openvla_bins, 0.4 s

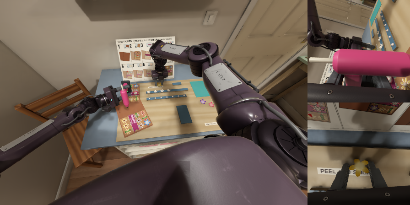R 40 -145 800, 0 57 82, 97 -20 14, 38. L -152 -69 602, 81 -40 42, 0 73 69, 48. Base. Head -23 55. Camera 599, 0 -57 -82

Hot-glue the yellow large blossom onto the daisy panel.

128 122 120 128 128 128 79 189 135 127 129 134 134 109 128 128 128 128 128
